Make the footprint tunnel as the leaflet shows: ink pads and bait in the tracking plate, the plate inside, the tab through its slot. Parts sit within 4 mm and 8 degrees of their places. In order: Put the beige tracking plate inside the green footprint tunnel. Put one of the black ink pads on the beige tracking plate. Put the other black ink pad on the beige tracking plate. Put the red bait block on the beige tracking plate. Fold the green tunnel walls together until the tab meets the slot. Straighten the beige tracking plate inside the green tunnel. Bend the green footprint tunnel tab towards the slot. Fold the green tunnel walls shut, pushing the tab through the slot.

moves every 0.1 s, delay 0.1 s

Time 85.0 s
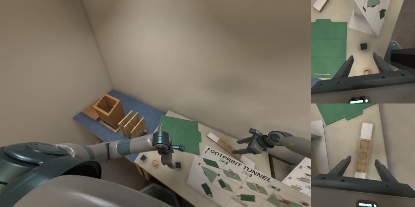C546 R637692320480596521574501567094e652575237 L520679298529596498492500400077e424651300

R491531508501501499500
R492527506
R494517503
hold
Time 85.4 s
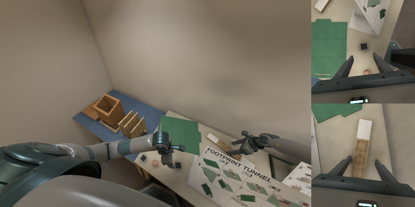C546 R634703323480596522575500567095e648583243 L520679298529596498492500400077e424651300

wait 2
R500499500
hold
R500499500500500500460
R499499500500500500460
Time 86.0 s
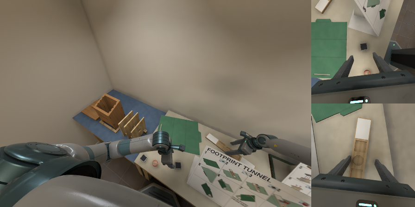C546 R634704323480596522575500567090e648584244 L520679298529596498492500400077e424651300

R499498500500500500460
R499498500500500500490
R499490499500500500490
R500475499500500499490
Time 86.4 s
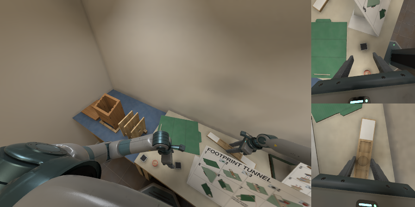C546 R634704323480596522575500567058e648583243 L520679298529596498492500400077e424651300

R496459501500501499500e509472494
R488448504500502500500e509467497
R477445511500504500500
R466448518499506500500
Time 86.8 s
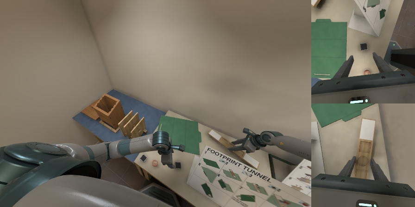C546 R632691324481596523576499565058e651572241 L520679298529596498492500400077e424651300

R457453524500507500500
R452457526499508500500
R450461529500510500500
R447467531500512500500e486486536
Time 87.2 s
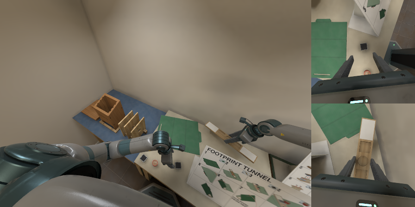C546 R618675332484596524581499558058e650565248 L520679298529596498492500400077e424651300

R445479533500514500500e481492542
R443491536500516501500e475498549
R443504537501518501500
R445515537501520500500
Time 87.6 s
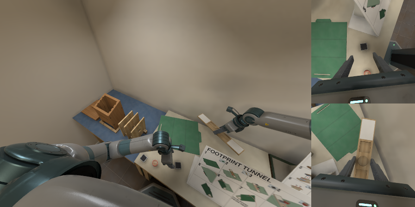C546 R602669342487596526589500546058e645563259 L520679298529596498492500400077e424651300

R446523534501520500500
R446527531501521500500
R445528526501522500500e455530545
R443527521501522500500e452530543
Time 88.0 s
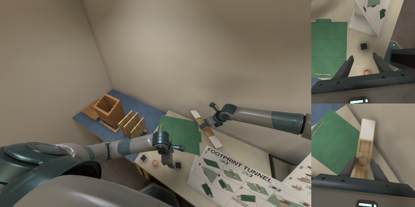C546 R584675354493596528597500524058e633569276 L520679297529596498492500400077e424651299

R441524516500522500500
R438522509501523500500
R438521500501521500500
R439522492501520500500
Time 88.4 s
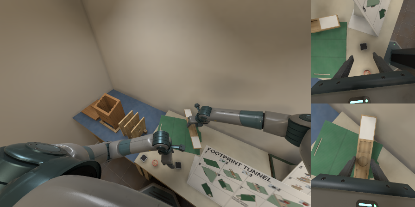C546 R562686361502596529600500494058e614583291 L520679298529596498492500400077e424651299

R450524490501516500500e459529517
R468530492500510500500
R485528496500505500500
R495519498
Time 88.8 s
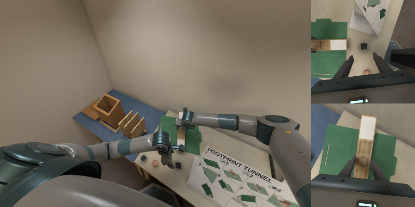C546 R547693358507596529598500478058e604590296 L520679297529596498492500400077e425651299

hold
hold
hold
hold
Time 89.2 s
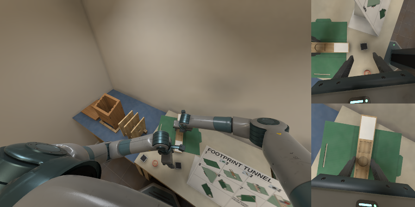C546 R546698358507596528597500476058e602594295 L520679297529596498492500400077e424651299

R500502499497501500500
R500505499495501501500
R500507500493501502500
R500507499493501502500
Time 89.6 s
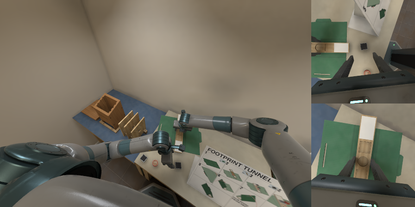C546 R546699358507596526597500476058e601594296 L520679297529596498492500400077e424651299

R500508499495501501500
R499508499
R499506499499500500500
hold
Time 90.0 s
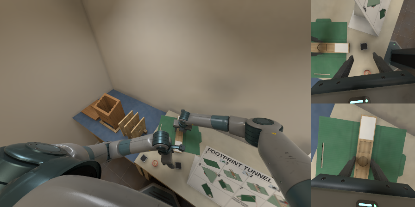C546 R546703358506598519597499475058e598595296 L520679297529596498492500400077e424651299

hold
hold
R501501499500500500519
hold
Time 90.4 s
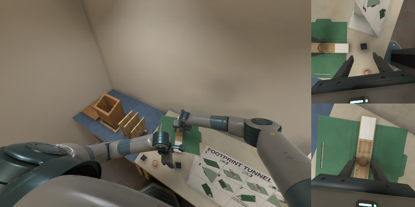C546 R546703358505598519597500475077e598596297 L520679297529596498492500400077e424651299

hold
hold
R500491498 L504503498e502498504
R499478497 L512510496e506496510
R506466496 L520516495e511494515
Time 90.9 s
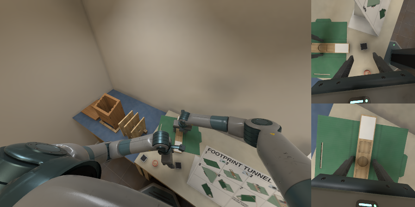C546 R546703358505598519597500475077e598596296 L521679297529596498492500400077e425651299

R519462495502500500500 L523519495e514493518
R536466494503500501500 L520516495e512494515
R550474494504500501500 Le507496510
R559480495504500501500
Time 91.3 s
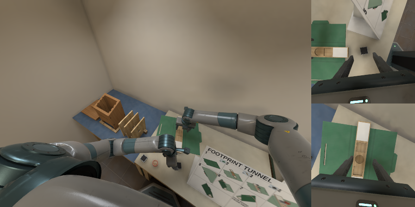C546 R553691357505598521597501475077e611586292 L528685296529596498492500400077e429648305

R563484494505500501500e545483470
R564484495505500501500
R564485495505500501500
R564485495505500501500
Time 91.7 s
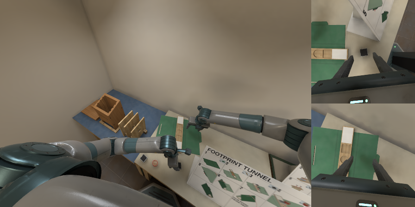C546 R574685355504596527597503475077e626581281 L528686296529596498492500400077e429648305

R564485495505500501500e535486465
R560485495505500501500e531484467
R553487496505500501500e525487471
R538490497e517493478
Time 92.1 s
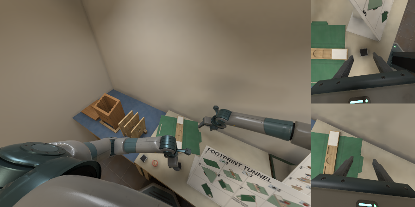C546 R593681354503595532597506475077e635577272 L528686296529596498492500400077e429648305

R522494498
hold
hold
hold
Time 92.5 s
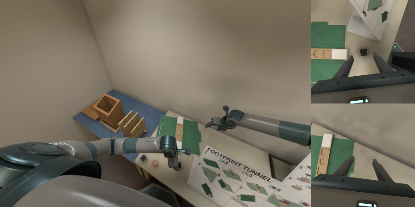C546 R604679353502594535597507476077e640575265 L528686296529596498492500400077e429648306

hold
hold
hold
L502511498500499500500
L505522497
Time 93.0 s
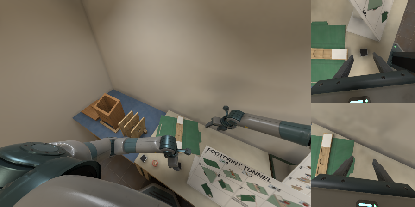C546 R604679353502594535597507475077e640575265 L528686296529596498492500400077e429648305

L508532496
L509534497500499500500
L508533497
L507528498500499499500
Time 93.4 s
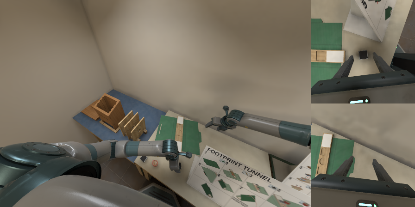C546 R604679353502594535597507475077e640575265 L532698295528596498493500400077e429650302

L504518499
hold
hold
hold
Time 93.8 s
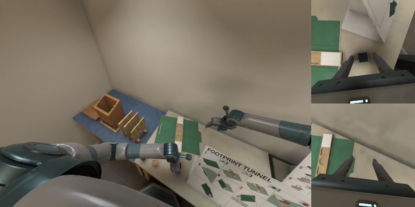C546 R604679353502594535597507475077e640575265 L533703295529596498493500400077e429651300

hold
L499499499500500500460
L499499499500500500460
L499499499500500500460
L499499499500500500460
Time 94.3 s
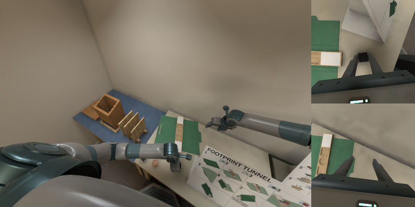C546 R604679353502594535597507475077e640575265 L533703294529596498493500400041e429651300

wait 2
L499491500
L498476500
L499464507500497500500
L500459517500491500500
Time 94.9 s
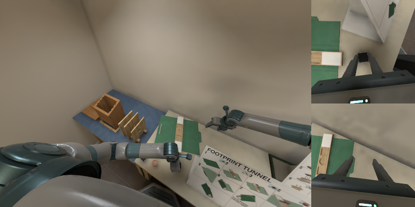C546 R604679353502594535597507475077e640575265 L533700294529596498494500400040e430651301

L503467528500485500500
L506480537500480500500e512493516
L508491543501478500500e512491518
L509497546501477500500e512493515
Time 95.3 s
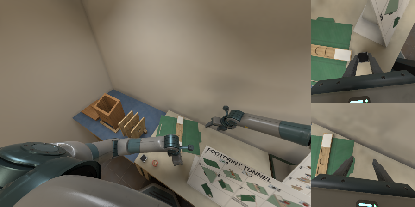C546 R604679353502594535597507475077e640575265 L534689302529596502508499400040e433649305

L509498546501476500500e513492515
L509499546500476500500e513489518
L509498546501476499500e513485523
L509498545500476499500e513483524
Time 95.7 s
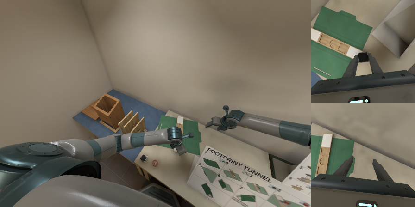C546 R604679353502594535597507475077e640575265 L538688320527596511539500408040e438645312

L508498545501476499500e515486519
L508498545500476500500e517485520
L508498545501477500500e518485520
L508498545501477500500e518481524
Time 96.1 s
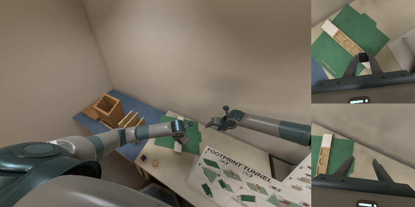C546 R603679353502594535597507475077e640575265 L541688336523596518563500422040e443640319

R499498499 L508498545501477499500e519480522
L508498545500476499500e520477523
L507497545500476499500e522478521
L507497545500476500500e523476521
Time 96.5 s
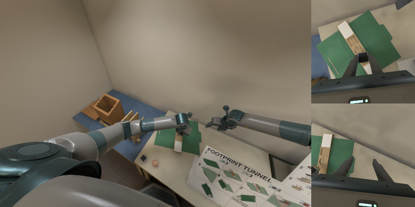C546 R603679353502594535597507475077e640575265 L544688349518596523580500440040e448634325

L507499544501477500500e525478518
L507502543501477500500e528480513
L506511536501481500500e524482511
L504522523501487499500e518490505
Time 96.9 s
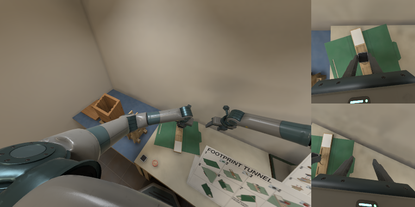C546 R603679353502594535597507475077e640574265 L547688367509596528595500468040e458625332

L500525511
L499517503
hold
hold
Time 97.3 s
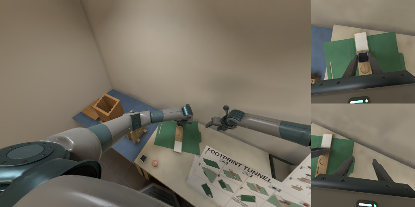C546 R603678353502594535597507475077e640574265 L548695371507595529597500476040e460625332

hold
L499505499
L498511499499499500500
L498514498
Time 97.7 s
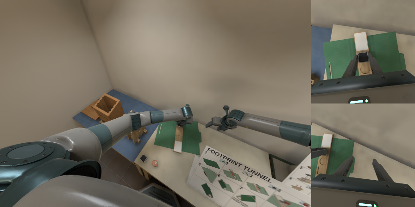C546 R603678353502594535597507475077e640574265 L548696371508595529597500476040e461625331

L498512499
hold
L498502499501500500500
L499500499
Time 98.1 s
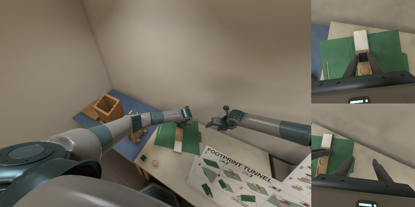C546 R603678353502594535597507475077e640574265 L548700371507596528597500476040e461626330

hold
hold
L499500500500500500536
hold
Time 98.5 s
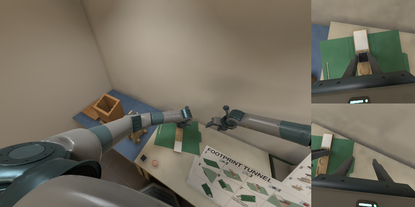C546 R603678353502594535597507475077e640574265 L548700371507595529597500476040e461626330

hold
hold
L498496499
L498485497
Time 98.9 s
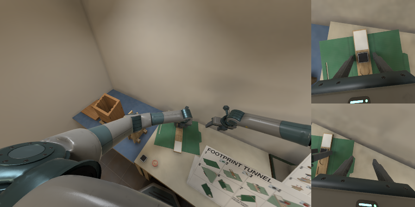C546 R603679353502594535597507475077e640574265 L548701371507595529597500476076e461626330

L496472494
L487466486499502500500
L475468476497504501500
L462478466496506502500
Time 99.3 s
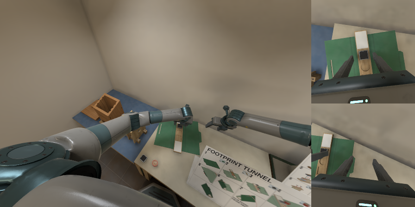C546 R603679353502594535597507475077e640574265 L545691367507596528597500475076e455625333

L454488460495508503500
L449495456494509503500
L447497455494509503500
L447498454494509503500
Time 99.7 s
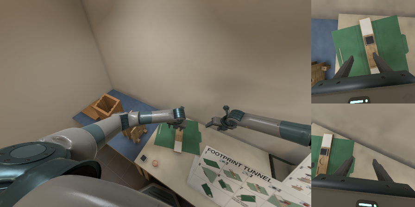C546 R603678353502594535597507475077e640574265 L529688354507597522594501465076e439627333

L447498455494509503500
L447498454494509503500
L447498454493509504500
L446498454493509504500
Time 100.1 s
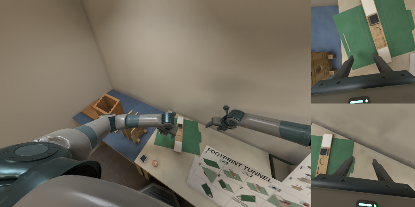C546 R604678353502594535597507475077e640575265 L511687339506599516590501456076e422628330

L447498455494509503500
L446498455494509503500
L446498454494509503500
L447497454494509504500
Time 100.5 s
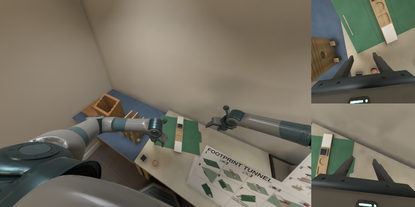C546 R604678353502594535597507475077e640575265 L493686324504600509584501446076e406626326

L448497455494509503500
L453497460494508503500
L461498466495507503500
L475499478
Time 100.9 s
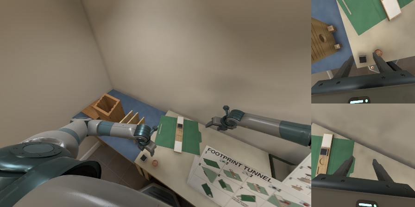C546 R604678353502594535597507475077e640575265 L479685312502600503579500439076e395624322

L487499488
hold
hold
hold
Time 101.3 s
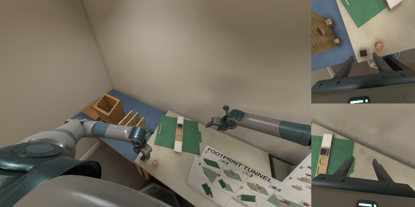C546 R604679353502594535597507475077e640575265 L474685308501600501578500437076e390623320

hold
L500512498
L499524497500499499500
L498535496
L499537497e497507490
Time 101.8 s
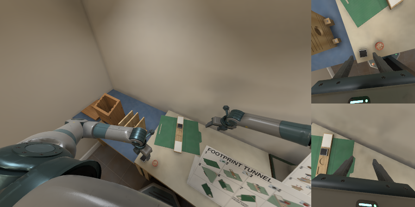C546 R604678353502594535597507475077e640575265 L474689307500600501578500437076e390624319

L499535498
L500530499
L500519499
L500509499
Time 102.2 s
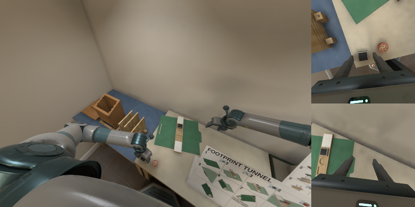C546 R604678353502594535597507475077e640575265 L474701307501600501578500438076e389626316

hold
hold
hold
L499500499500500500460
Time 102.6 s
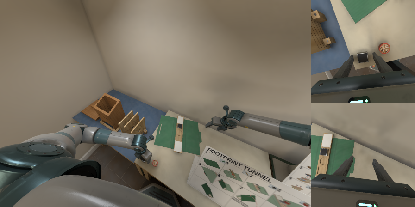C546 R604679353502594535597507475077e640575265 L474703307501600501578500438076e389627315

L499500499500500500460
L499499499500500500460
L500499499500500500460
hold
hold
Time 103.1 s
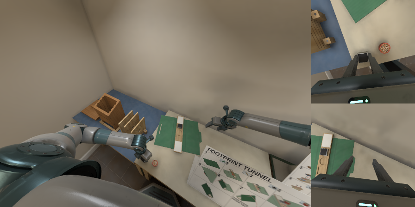C546 R604679353502594535597507475077e640575265 L474703307501600501578500437040e389627315

L500491500
L500476500
L507464504500498500500
L519459510500496500500
L534466518500494500500
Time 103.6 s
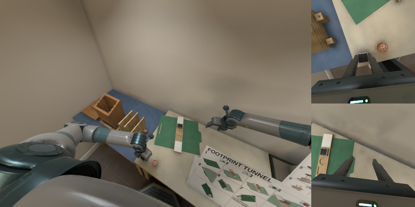C546 R604678353502594535597507475077e640575265 L474697307502600501578500438040e389626316

L547479526500492501500
L555491530500490501500
L559497532500489500500e560509519
L559498532501489500500
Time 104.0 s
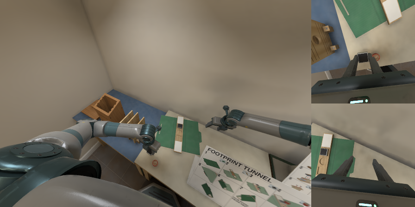C546 R604679353502594535597507475077e640575265 L488689315501600501584500445040e404628323

L559498533501489499500
L559498533501489499500
L559498533501489499500
L559498533501489499500
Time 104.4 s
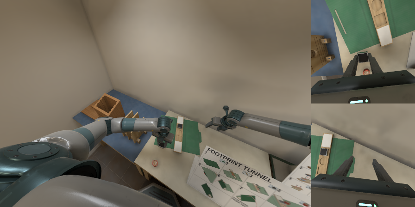C546 R604679353502594535597507475077e640575265 L508689326500600501590500457040e424630328

L559498534501489499500
L558500533501490499500
L556503532501490499500
L545511526501492499500
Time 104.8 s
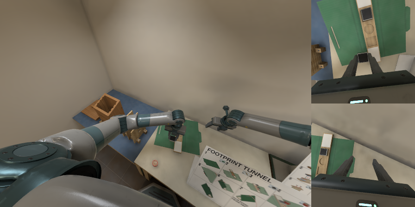C546 R603679353502594535597507475077e640575265 L531689339500600500595500470040e449628331

L529523516501494499500
L513525508
L503518502
hold
